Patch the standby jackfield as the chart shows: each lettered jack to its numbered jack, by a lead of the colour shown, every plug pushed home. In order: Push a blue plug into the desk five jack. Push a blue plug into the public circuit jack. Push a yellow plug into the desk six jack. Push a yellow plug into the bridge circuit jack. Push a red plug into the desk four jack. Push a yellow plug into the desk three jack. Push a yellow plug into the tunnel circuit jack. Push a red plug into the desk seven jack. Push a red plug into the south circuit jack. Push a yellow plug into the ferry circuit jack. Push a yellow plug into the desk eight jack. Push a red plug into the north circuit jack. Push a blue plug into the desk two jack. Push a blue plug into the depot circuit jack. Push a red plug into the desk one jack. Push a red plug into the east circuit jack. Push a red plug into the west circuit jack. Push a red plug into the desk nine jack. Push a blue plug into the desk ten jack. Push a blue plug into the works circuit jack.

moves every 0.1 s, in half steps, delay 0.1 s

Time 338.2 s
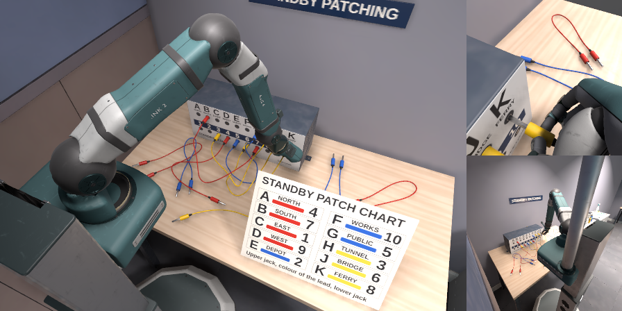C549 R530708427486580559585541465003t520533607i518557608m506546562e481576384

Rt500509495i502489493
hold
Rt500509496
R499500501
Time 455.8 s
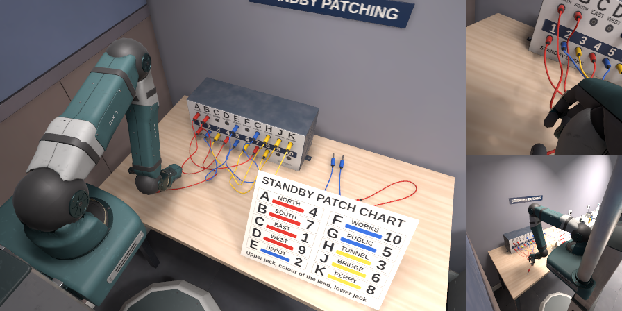C549 R423731415474595518560501580015t517526606i517568608m507543574e429596404

R486506480498474482500
R491502489499486490500
hold
R499500499
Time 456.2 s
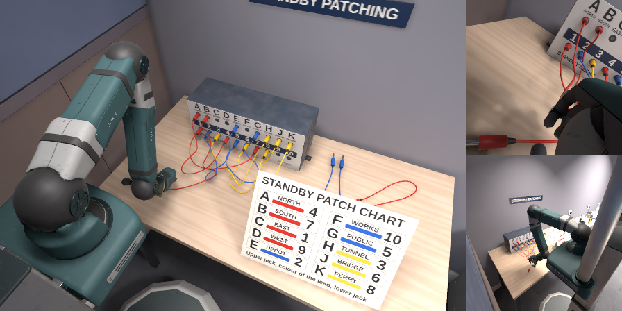C549 R421732411483598513547496588015t517526606i517568608m507543574e427598405

R499500499500500500500
hold
R497500500t500498501i500502500
R484496496494498503500
R470494488492496506500
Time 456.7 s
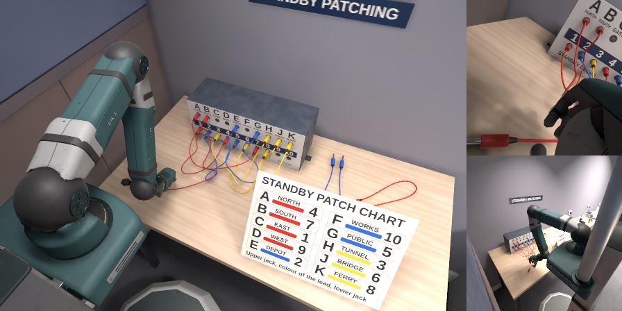C549 R421732410483598512546497589016t517525606i517569608m507543574e426598405

R466498483499492501500
R469504483507488496500
R482504490507490496500
hold
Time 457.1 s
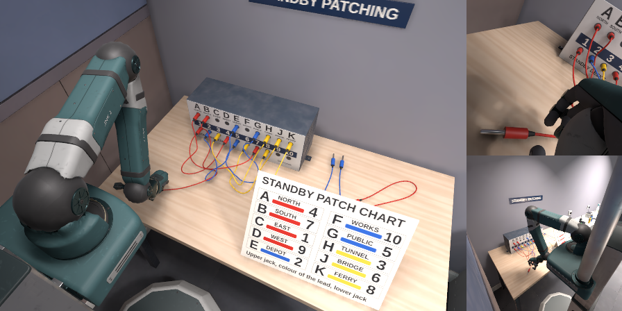C549 R414731407482598511540497592017t517524607i517570608m507543574e421599406

hold
hold
R489512514500496500500
R478526528500492500500
R478534528500492500500
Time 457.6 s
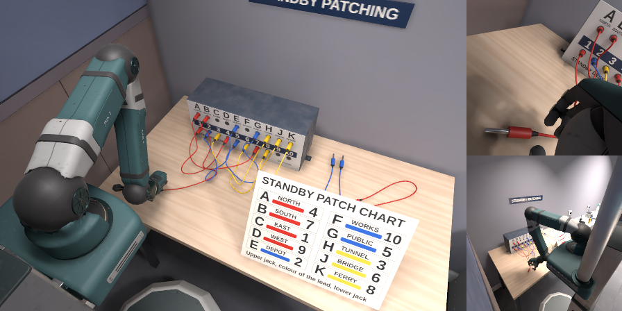C549 R413732408482598511538496592017t517524607i517570608m507543574e419601407

R483538520500494500500
R492536511
R497530503
R499516499
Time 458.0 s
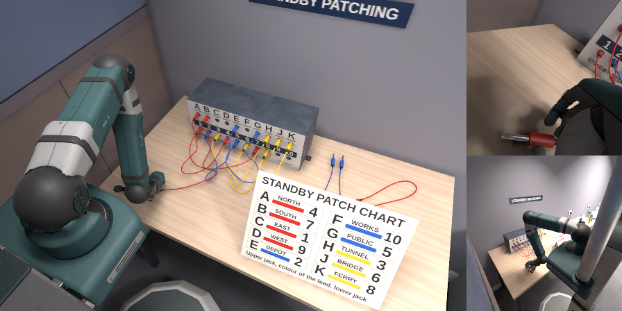C549 R410740413482598511534496594017t517524607i517570608m507543574e415607408

hold
hold
Rt501505501i500495500
R500504500500500500500
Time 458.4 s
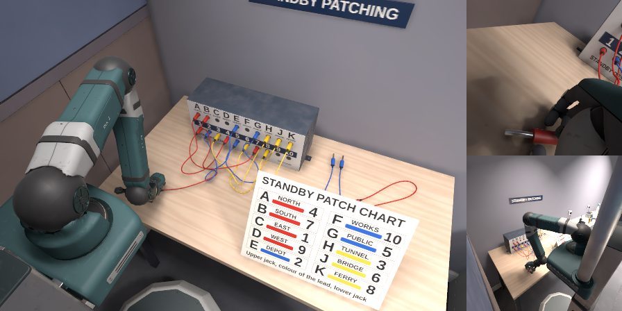C549 R409742413481598510534496594017t517525606i517570608m507543574e415609408

Rt501504500i501495500
Ri501495500
Rt500502500i501495500
Ri500495500
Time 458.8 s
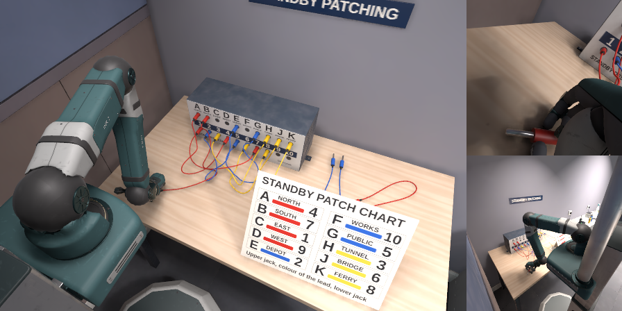C549 R409742413481598510534497594010t517528606i518564608m507543574e415609408

Rt499498501i500495500
Ri500495500
Rt500501500i500499499
Rt500504499i500498498m500500499
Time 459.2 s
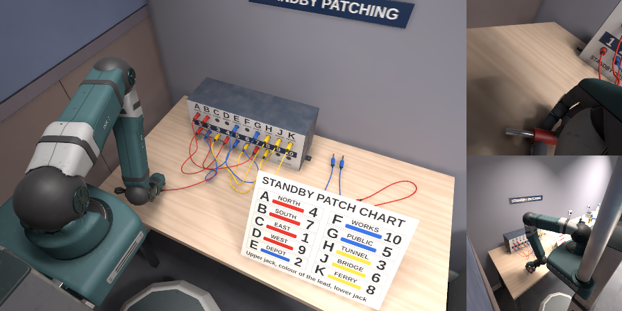C549 R409742413482598510534496594008t518528606i518559609m507543573e415609408

Rt501506498i501497497m500500497
hold
Rt500504499i501495498m500500497
Rm500500497
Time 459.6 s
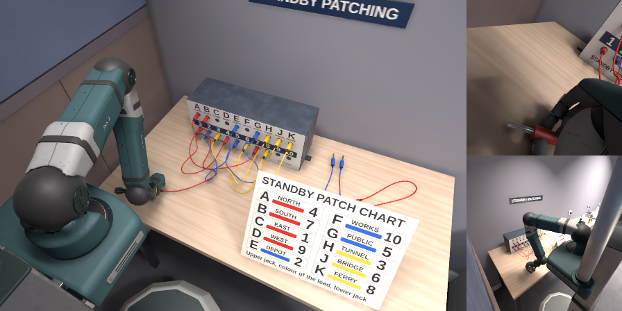C549 R409742413481598510534497594004t519532605i518559607m507543571e415609408

Ri501494498m500500497
R501502501m500500497
hold
Rt499504498i501492496m500500497
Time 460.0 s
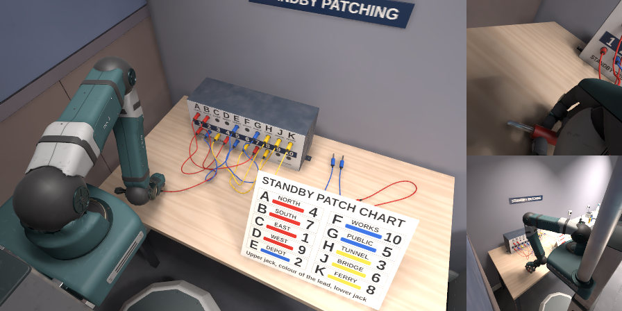C549 R409742413481598510534496594003t519533606i519559608m507543567e415609408

Rt500511494i503486492m500501498
R500498500t501518490i504480487
R500480500t501519489i505480486m500501498
R501458501i504480487
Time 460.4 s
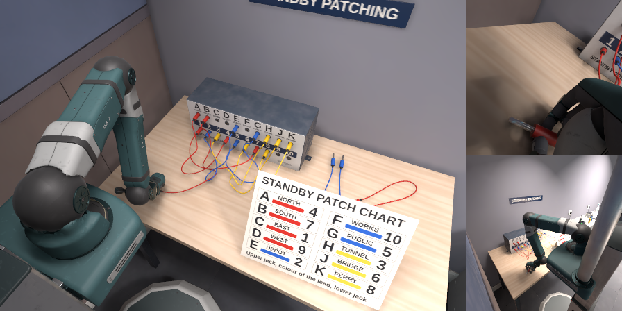C549 R409742413481598510534497594002t519534605i519557607m507544565e415609408

R503440500499502501500t500515492i503484491m500501498
R506434500497508506500t500511495i503488494m500501497
R517440506492522514500t500509496i502489495m500501498
R530452510486538523500t500510495i503488493m500500499
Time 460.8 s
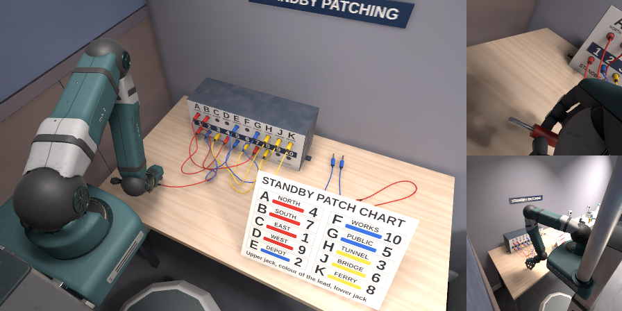C549 R410729413479597510538499592003t519534606i518557608m507545562e416597407

R538462512483548528500m500500501
R540468514482552530500t500509495i499488493
R541472512482554530500t502511494i494488493
R541472512482554527500t503510495i494489493
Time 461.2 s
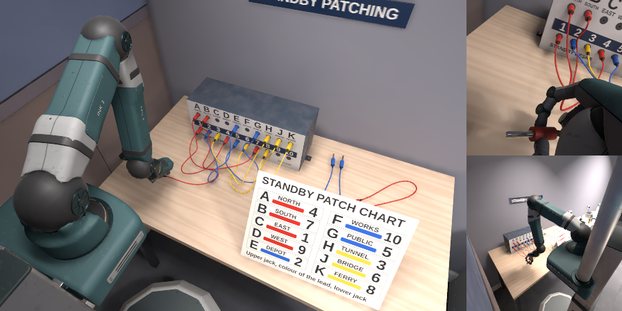C549 R417721416462592509566521572002t516534606i524557608m507546562e422582402

R543470511483554526500t503512494i500485491
R544470512482554524500t502514492i504484490
R544472512482556524500
R543470514482556521500
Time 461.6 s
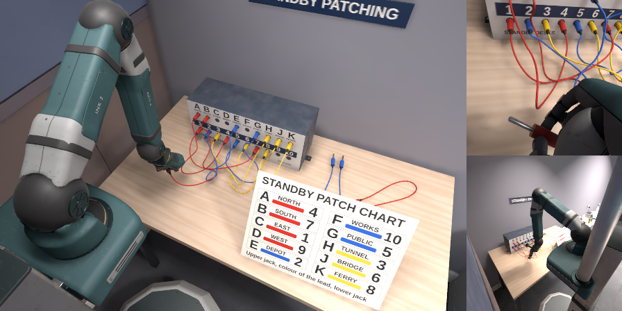C549 R425714419450585516583542536003t519534606i518557608m507546562e427572396

R543470511482556521500t501516491i504482488
R543470511482556519500t502518489i505480486
R543470511480556517500t502520488i505479485
R544470515479556516500
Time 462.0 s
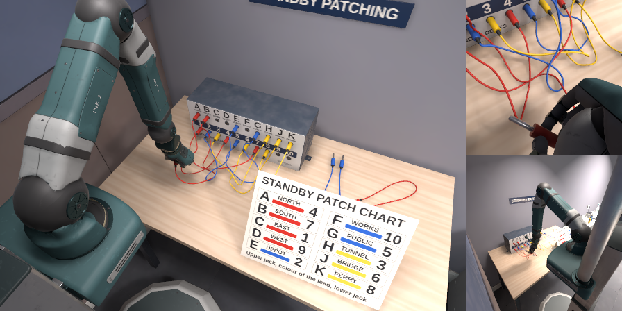C549 R433708422446580527582557494003t519534606i518557608m507546562e431564390

R545470522480558514500
R548476534480554511500
R553490560484538507500
R556506583492522503500
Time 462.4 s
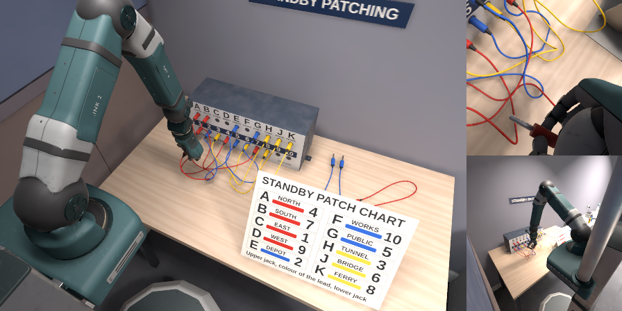C549 R443702428452580537565561455002t519534606i518557608m507546562e434562387

R552516590
R543518585
R537518573
R534516565
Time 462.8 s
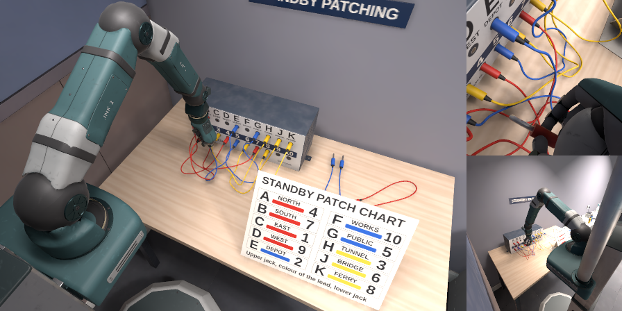C549 R454705447453580538562560449002t519534606i518557608m507546562e438572392

R529514556
R522510544
R513504524
R504502507
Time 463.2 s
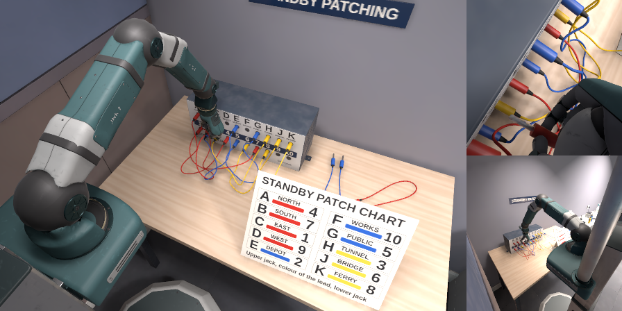C549 R460708458453580538562560449002t519534606i518557608m507546562e440582396

Rt501518489i505480486
Rt501515492i504484489m500500499
R501498501t500510495i503487492m500500498
R507498510501498499500t499508496i502489493m500500499
